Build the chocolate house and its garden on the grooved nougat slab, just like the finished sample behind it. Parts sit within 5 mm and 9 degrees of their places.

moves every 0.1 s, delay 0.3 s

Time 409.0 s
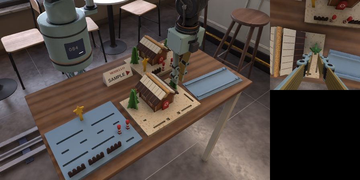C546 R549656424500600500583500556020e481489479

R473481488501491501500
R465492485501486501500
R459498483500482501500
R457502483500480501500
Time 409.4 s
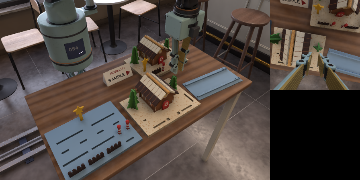C546 R543642422500600499579500562023e472482481

R459504483500480501500
R460504484500480501500
R460504484500480501500
R460505484500480501500
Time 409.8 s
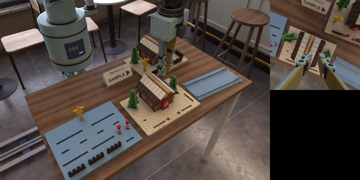C546 R527641415501600500561500580023e463478478

R459506483500480501500
R460505483499480501500
R460504484499481501500
R460504484500481501500
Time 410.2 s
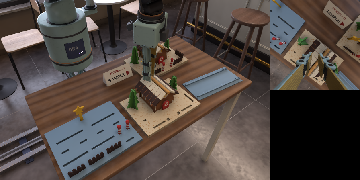C546 R510643409501600500535499594023e454476473

R460504484500480501500
R461505483499480501500
R460504484499480501500
R460505484499480502500
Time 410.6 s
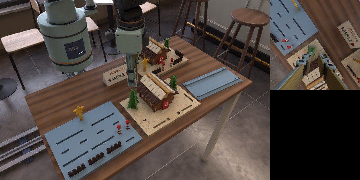C546 R494645402502600501507499600023e445475469

R460505483499480502500
R460505484500481501500
R459505484500481501500
R455505482500481501500
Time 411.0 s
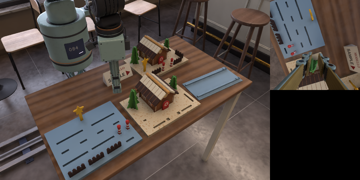C546 R477647396501600500478500598023e437475464

R454505481499482501500
R456505482499486501500
R462504485499491502500
R471503488499496502500
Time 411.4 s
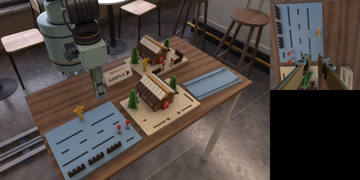C546 R460649389502600501452500588023e427475459

R479503491
R488502495
R494501497
hold
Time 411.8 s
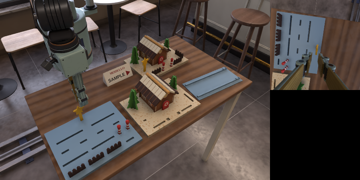C546 R445651383501600501442500582023e420476455

hold
hold
R500501500
R500504500
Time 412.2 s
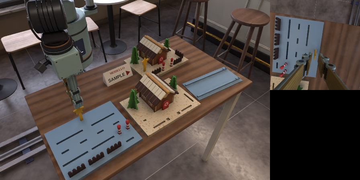C546 R442651382501600500442500582023e420476455

R500510500
R500515500500499501500
R499520500
R500522500
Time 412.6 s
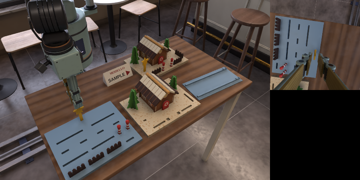C546 R442652382500600500443500582023e420477454

R500520500
R500516501
R500510501
R500506500
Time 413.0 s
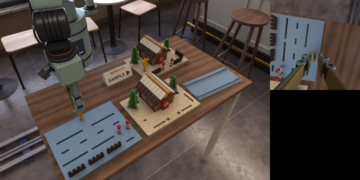C546 R442660382499600501442499581023e422482449

R500504500
hold
hold
R500500500500500500477
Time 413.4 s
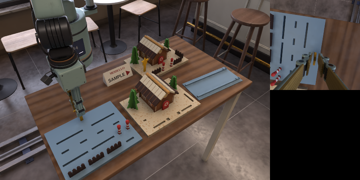C546 R442664382499600500442499581023e423483447

hold
hold
hold
hold
hold
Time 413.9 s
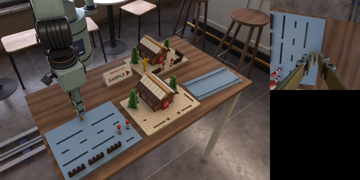C546 R442664382499600500442499581014e423483447

hold
hold
R500496500
R500492500
R501486500
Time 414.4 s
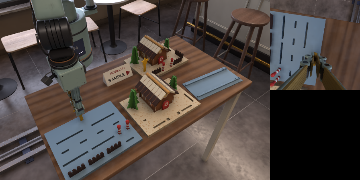C546 R442664382499600500442499581006e423483447

R503483500
R511485499
R522490498501500499500
R539496496503501499500
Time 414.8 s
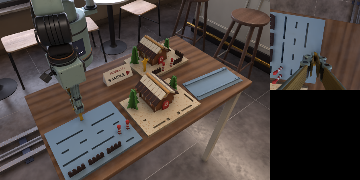C546 R443660382499600500442500581006e422481450

R551497496505501497500
R558498495507501496500
R559499495507500495500
R559500495508501494500
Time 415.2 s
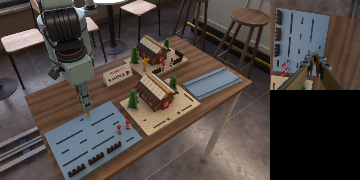C546 R457656381500600504443497582006e429483450

R559501495507501494500
R558502495507501494500
R558502496507501493500
R553503496506501494500
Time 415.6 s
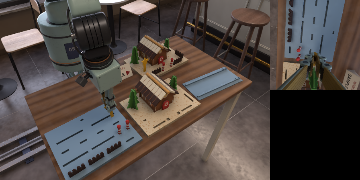C546 R480656379504599514443491582006e440491445

R547503496504501495500
R533505497
R520505498500501497500
R508507499
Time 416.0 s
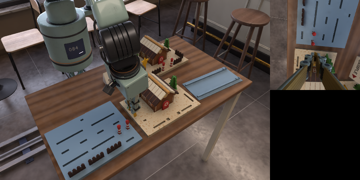C546 R502657377509597522443487581006e450502440

R502509499
R499508499
R499504500
R500501500
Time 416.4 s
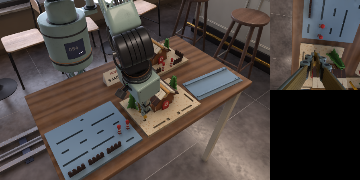C546 R508660376511597522443488582006e453505439

hold
hold
hold
hold
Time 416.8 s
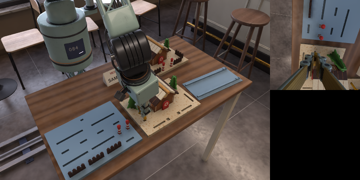C546 R508661376512597522444488582006e453505438

R499503500
R499505501
R500505500
R501503499
R500502498
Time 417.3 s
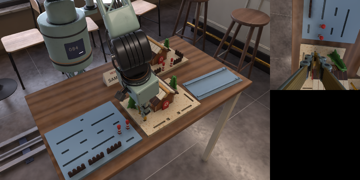C546 R507662376512597522443488582006e453506438

R498501498
R498501500499500501500
R500501502496500502500
R501501505493500504500
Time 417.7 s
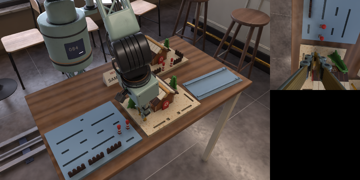C546 R508663376512597522443488582006e453507437

R502501506491499505500
R502500505492499505500
R503501505493500504500
R502502504494500504500
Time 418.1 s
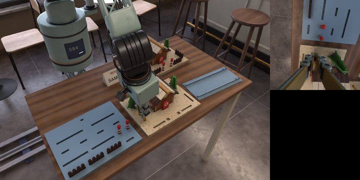C546 R508663377509598517444491582006e455503442

R502501505494500504500
R503501505494500503500
R503502504495500502500
R502503503
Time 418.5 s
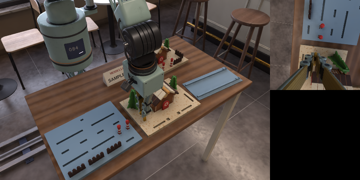C546 R509664379503600506444497583006e459499448

hold
hold
hold
R501501501500500500516
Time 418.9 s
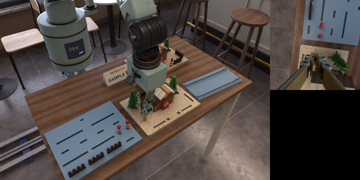C546 R509664380500600499444500583006e461498450

hold
hold
R500501500
hold
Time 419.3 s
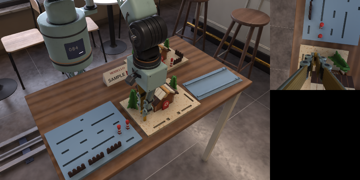C546 R509664380499600499444500583006e461498451

hold
hold
hold
hold
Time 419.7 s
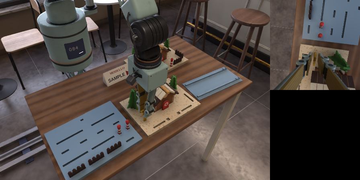C546 R510664380500600499444500583022e461498451

R500497500
R500492500
R500485500
R499479500
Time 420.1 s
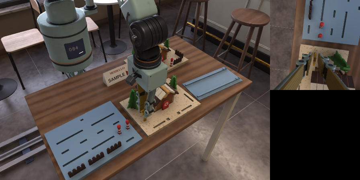C546 R509664380500600499444500583022e461498451

R498478499501500500500
R496480497501500500507
R493486495
R489489494
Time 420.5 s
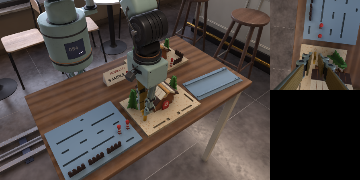C546 R509658380500600499444501583022e459494453

R484493491
R479498489501499500500
R474503486
R473507485
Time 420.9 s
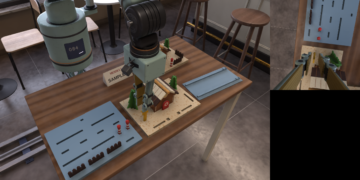C546 R506652378500600500444500583029e455491453

R477507487
R483505491
R490502494
R495502497
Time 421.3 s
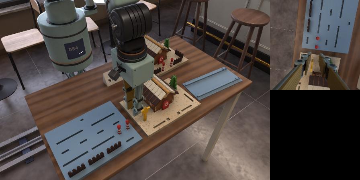C546 R495654373500600501443499582029e449492449

R498501498
R499500500
hold
hold
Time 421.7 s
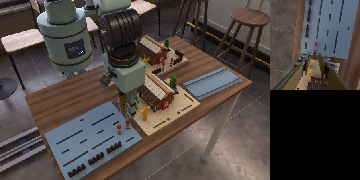C546 R492655371500600501443499582029e448493448

R500503500
R500507500
R501514500499499500500
R501520500
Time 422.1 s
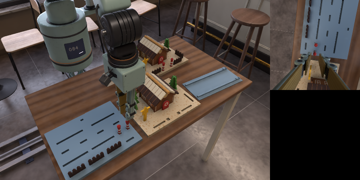C546 R491655371500600501443499582029e448493448

R500526501
R500529500
R500525500
R500519500
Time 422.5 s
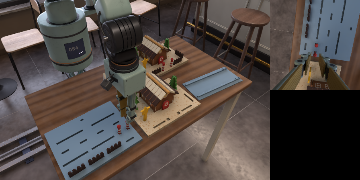C546 R492662371500600500442500582029e450496445

R499512500
R500507500
R500504500
hold
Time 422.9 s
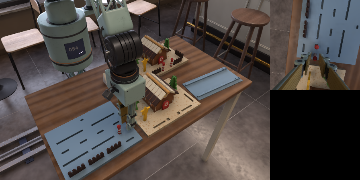C546 R492671371500600500442500582029e452501442

hold
R500500500500500500471
hold
hold
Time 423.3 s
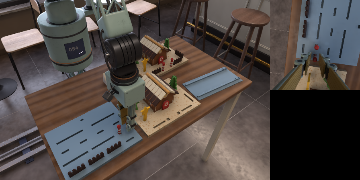C546 R492672371500600500442500582029e452501441

hold
hold
hold
hold
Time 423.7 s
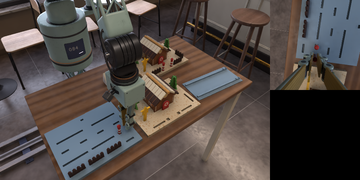C546 R492672371500600500442500582012e452501441

hold
R500496500
R500491500
R500483500
R501475500
R503465501500500501500
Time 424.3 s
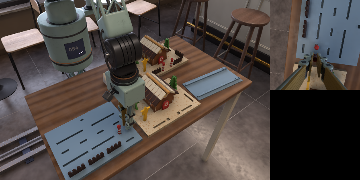C546 R492671371500600500442500582012e452500442

R506458502500500502500
R514453505500500504500
R523453508500500506500
R535461512500500507500
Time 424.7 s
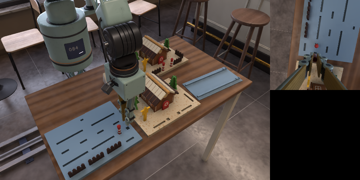C546 R492660371500600499442501582012e450493448

R544473515500500507500
R551487517500501507500
R555497519500501507500
R555507519500500507500
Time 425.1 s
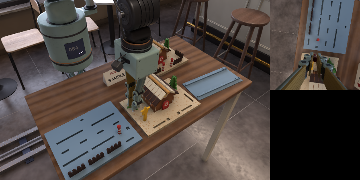C546 R503642375493600498443498582012e456489456

R555512519499500506500
R554517518499500505500
R552522518499500505500
R546530516499500504500
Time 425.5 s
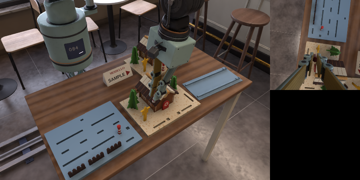C546 R524641382483599499444492582012e474499460

R539535514499500503500
R526535509499500501500
R513533504499500500500
R504529502
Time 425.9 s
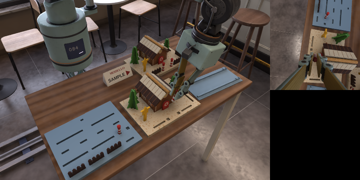C546 R544650388475597498445488583012e491514461

R501525501
R500519500
R500513500
R500508500
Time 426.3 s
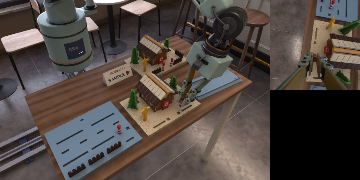C546 R550663390474596497446488583012e496521459

R500505500
hold
hold
hold
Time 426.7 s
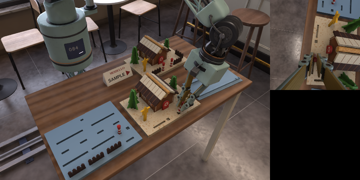C546 R550668390475597497445488583012e496523459

hold
R499502500
R499505500501500500500
R499506499
R500504498
R501501499
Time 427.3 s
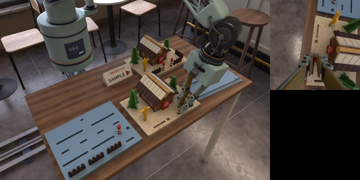C546 R549669390475597497445488583012e496523458

R502501500
R502502501500500497500
R499502501500500493500
R496501500501500488500
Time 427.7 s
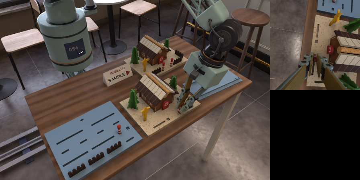C546 R550670390475597498446487583012e497525457

R494500500502500487500
R494501499503500487500
R495502499502500488500
R495502499502501491500
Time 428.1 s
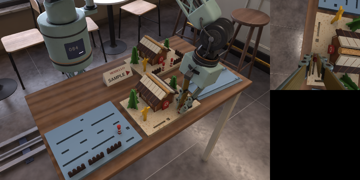C546 R549671390487599498444494583012e491518457

R496502499501501494500
hold
hold
hold
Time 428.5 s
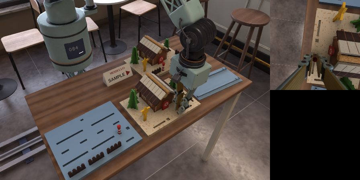C546 R547672390500600500444500583012e484512455

R500500500500500501517
hold
hold
hold
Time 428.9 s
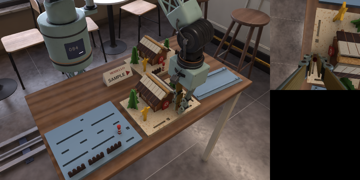C546 R547672390500600501444500583012e484512455

R500500500
hold
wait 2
R500497500
R500492500
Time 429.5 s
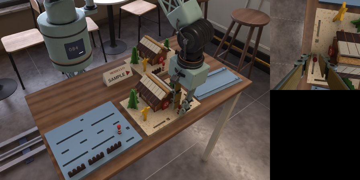C546 R547672390500600500444500583029e484512455

R500483500
R500476500
R500467500
R499461499
R495461497
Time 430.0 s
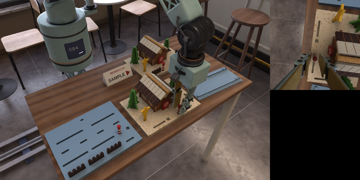C546 R547667390500600500444500583029e482509457

R488467495
R477473490501499500500
R466475487
R457480483
